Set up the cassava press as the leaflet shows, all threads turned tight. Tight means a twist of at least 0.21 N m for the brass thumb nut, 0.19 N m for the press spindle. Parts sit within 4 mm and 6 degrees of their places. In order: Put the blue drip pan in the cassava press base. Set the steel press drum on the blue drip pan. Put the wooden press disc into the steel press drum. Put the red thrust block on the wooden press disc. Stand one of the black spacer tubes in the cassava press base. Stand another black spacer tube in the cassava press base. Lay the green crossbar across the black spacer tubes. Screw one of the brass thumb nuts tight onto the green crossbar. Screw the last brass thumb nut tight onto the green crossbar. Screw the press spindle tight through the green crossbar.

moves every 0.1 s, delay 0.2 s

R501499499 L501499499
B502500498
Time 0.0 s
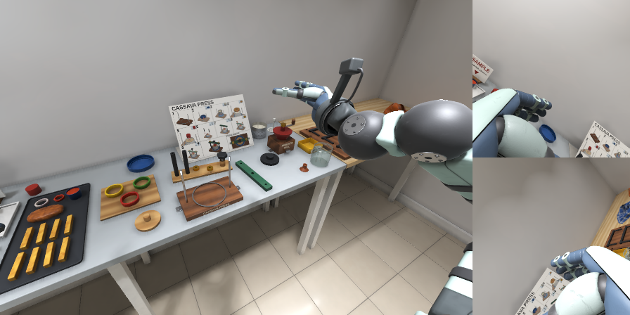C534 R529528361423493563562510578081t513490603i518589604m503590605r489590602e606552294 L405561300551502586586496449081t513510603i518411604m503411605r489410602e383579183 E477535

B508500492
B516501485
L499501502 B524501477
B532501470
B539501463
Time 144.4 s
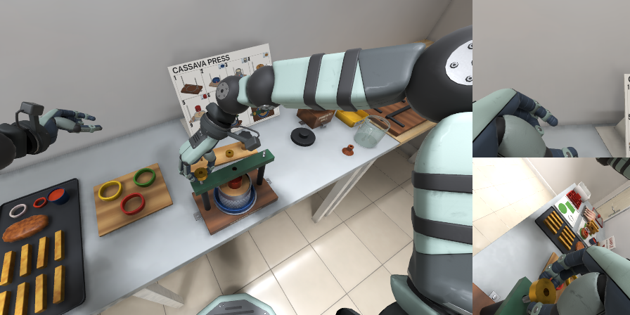C550 R481597320500600500411500455024t513520604i520557605m505557605r492536547e558523296 L412582346561557555567500426020t513483605i513438606m506464562r492466555e377560236 E495550

R498504500
R498503500
R499503500
R501503499
R503503498
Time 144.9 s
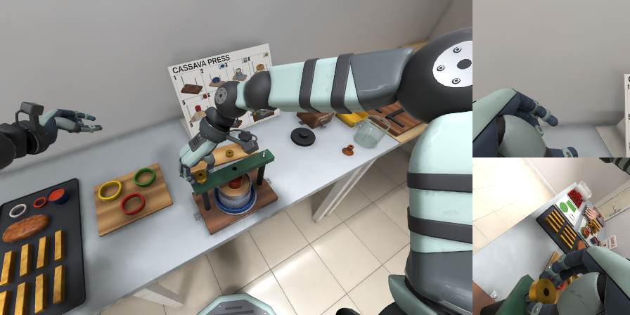C550 R479599320500600500411500455024t513520604i520557605m505557605r492536547e557524297 L412582346561557555567500426020t513483605i513438606m506464562r492466555e377560236 E495550

R503504498
R502505499
R502506499
R502505498
hold
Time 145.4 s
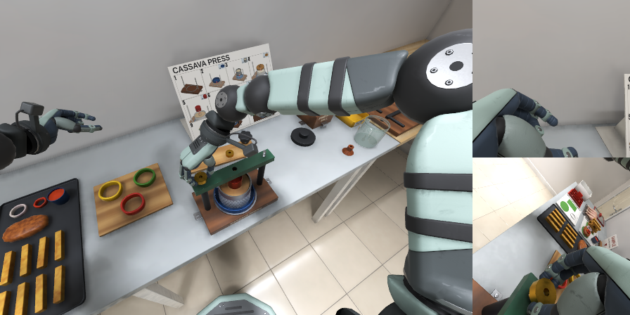C550 R480602320500600500411500455024t512520604i520557605m505557605r492536547e557525298 L412582346561557555567500426020t513483605i513438606m506464562r492466555e377560236 E495550

R502500498
R502500498
Rt504517496i498490497m501492497
Rt503513497i498492498m501494498
R501499498t501505499i500497499m500498499
R500497497t499500500i501500500m499500500
R498497496i500501500m499501500
R495497495t500500499i500501500
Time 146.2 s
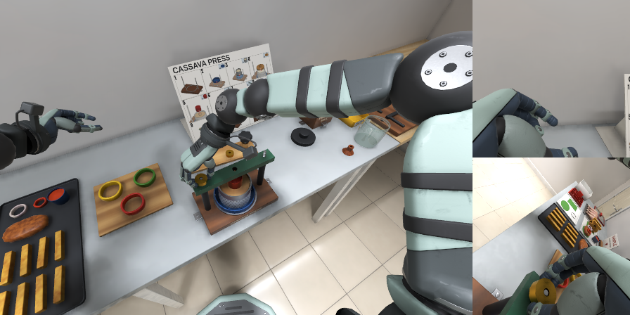C550 R479603320500600500411500455025t512519604i520557605m505557605r492536547e557525298 L412582346561557555567500426020t513483605i513438606m506464562r492466555e377560236 E495550

R495498489t501501500i500502500m500502500
R494498483t501501499i500503500m500503500
R490498483t502501499i500507500m500507500r500499502
R484499487t502500499i500509500m500509500r500499504
R480499495t501501500i500509500m501509500r500499504
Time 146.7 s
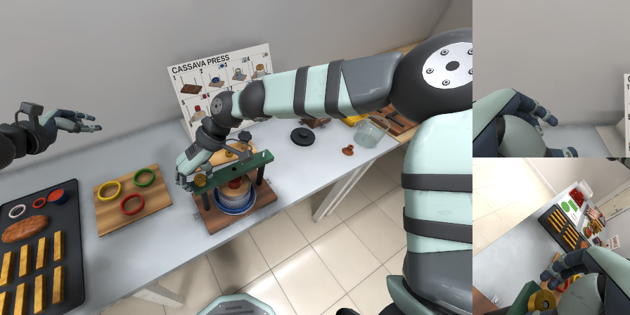C550 R477602315501600500410500455039t512508605i520560605m504560605r492536547e554524297 L412582346561557555567500426020t513483605i513438606m506464562r492466555e376560236 E495550

R481499504r500499505
R486499514t494505500r500499505
R493499522t492504500
R506500522t489499500r500500502
R519502516t488493500
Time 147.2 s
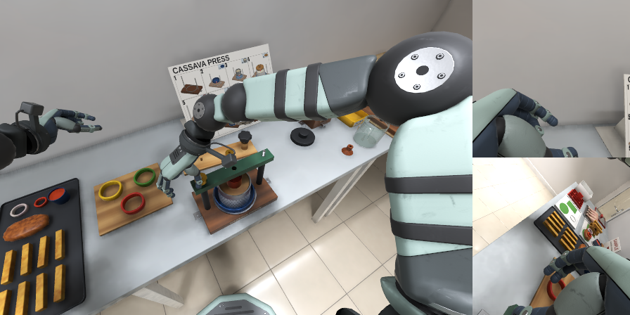C550 R468602317501600500411500455044t523513604i520570605m505570605r492534554e548527300 L412582347561557555567500426020t513483605i513438606m506464562r492466555e377560238 E495550

R524502502t490490500
R522500489t495489500
R512498481t499492500
R502499480t503496501
R493499485t505499501
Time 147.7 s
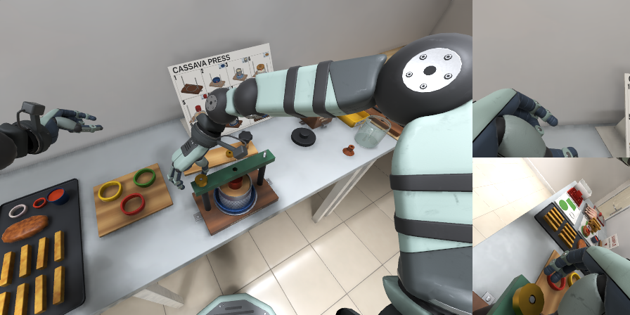C550 R476602318500600500411500455051t505507603i520570605m505570605r492534555e554525297 L412582346561557555567500426020t513483605i513438606m506464562r492466555e376560236 E495550

R487500490t507504501
R484500497t506508501
R483500505t501511501
R486500514t496513500
R492500521t490514500
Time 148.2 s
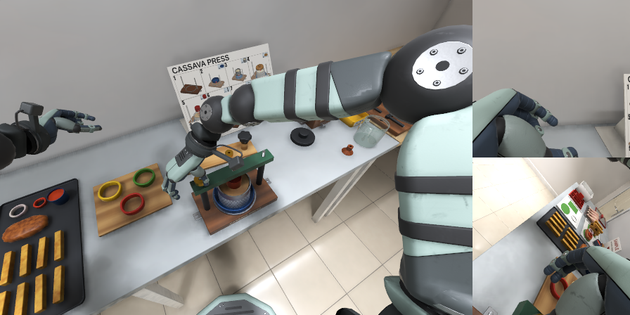C550 R470602314501600499410501455059t522499604i520570605m505570605r492534555e549525298 L412582346561557555567500426020t513483605i513438606m506464562r492466555e376560237 E495550

R503500523t483512500
R515501520t479504501
R522502508t483492501
R522502493t489485501
R515500483t496483501e512496497
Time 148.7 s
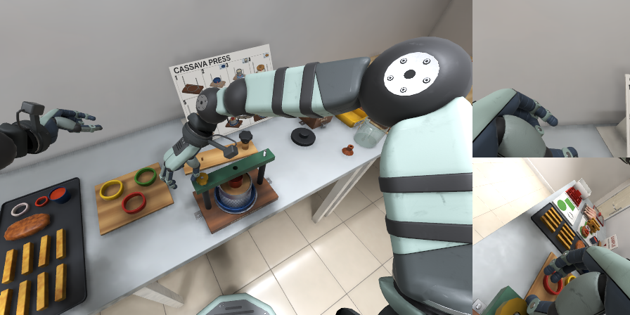C550 R473602321500600500410500456033t512525602i520570605m505570605r492534555e553526299 L412583347561557555567499426020t513483605i513438606m506464562r492466555e378560237 E495550

R506499478t501486501
R495499481t509492501
R487499487t512499502
R482500495t512505501
R481500504500499501500t506510501
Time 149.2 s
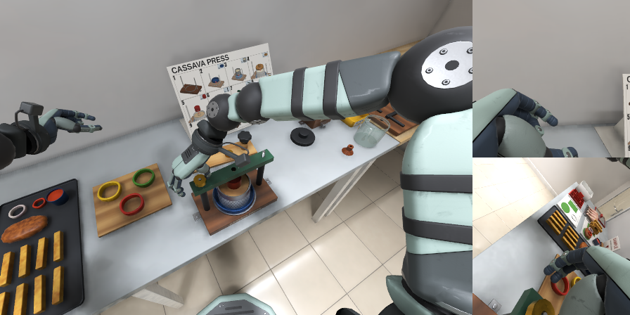C550 R474602314501600500410500456060t504498603i520570605m505570605r492534555e552524297 L412582346561557555567500426020t513483605i513438606m506464562r492466555e376560236 E495550

R485500513t499513500
R491500521t492513500
R503500523t485511500
R515501520t479504501
R522501508t482493501
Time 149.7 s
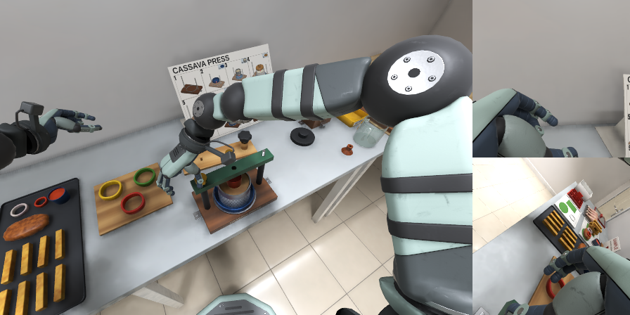C550 R469602318500600499411500455043t531514603i520570605m505570605r492534555e548528301 L412582347561557555567500426020t513483605i513438606m506464562r492466555e377560238 E495550

R523501494t486484502
R517501484t494479502
R509501480t499478502
R498501480t508484502
R488500485t512494502
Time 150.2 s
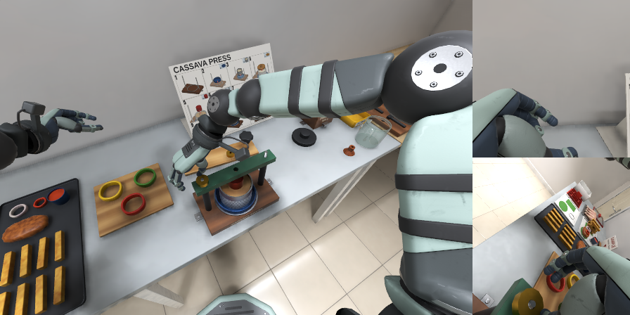C550 R476602317500600500411500455047t496511602i520570605m505570605r492534555e555524296 L413582346561557555567500426020t513483605i513438606m506464562r492466555e377560236 E495550

R483500494t515501502
R481500502t516508502
R483500510t510515501
R488501516t500519501
R499501518t494520501
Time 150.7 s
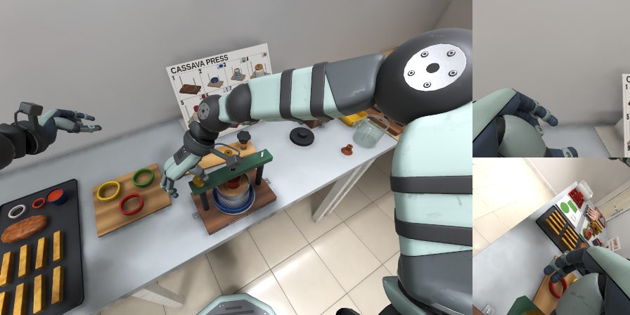C550 R470602315501600500411501455067t523491603i520570605m505570605r492534555e548526298 L412582346561557555567500426020t513483605i513438606m506464562r492466555e375560236 E495550

R510501515t487519501
R513501507t482518501
R512500495t481516501
R507500486t484514500
R501500482t487512500
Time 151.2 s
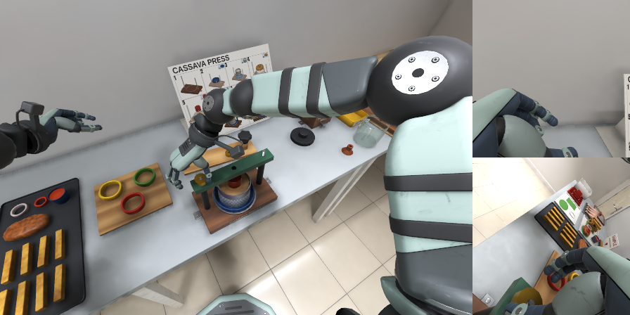C550 R475603320500600500410500456051t527506603i520570605m505570605r492534555e552526299 L412582347561557555567500426020t513483605i513438606m506464562r492466555e376560237 E495550

R492499484t486512499
R485499489t488511499
R482499499
R483499508t489507499
R489501517t491500499
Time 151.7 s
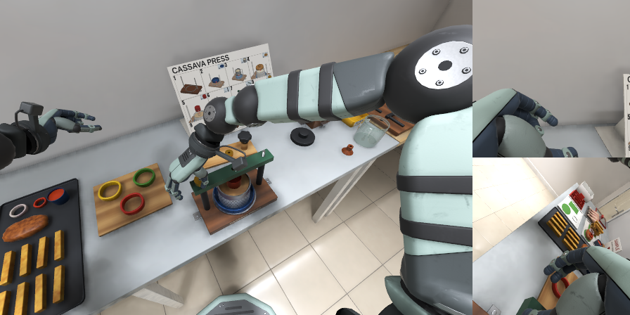C550 R473603313500600500411500455042t513515604i520570605m505570605r492534555e550525298 L412582346561557555567500426020t513483605i513438606m506464562r492466555e376560237 E495550

R496501520t501493501
R508499515t507490501
R518498508t508491501
R520499498e515499500
R516500488t504497501
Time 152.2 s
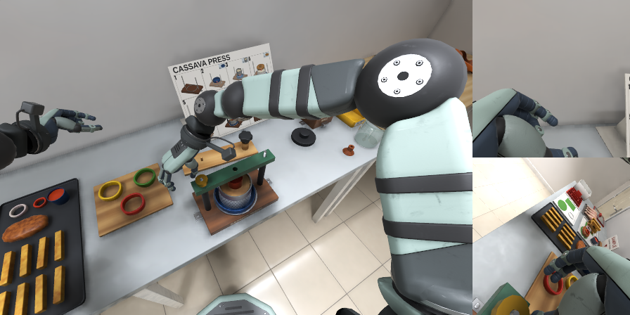C550 R471603320500600500411500455045t509512604i520570605m505570605r492534555e550527299 L412582346561557555567500426020t513483605i513438606m506464562r492466555e377560236 E495550

R510500482
R503499480t507501501
R494499483t507504500
R487499488t506507500
R483499496t503508500
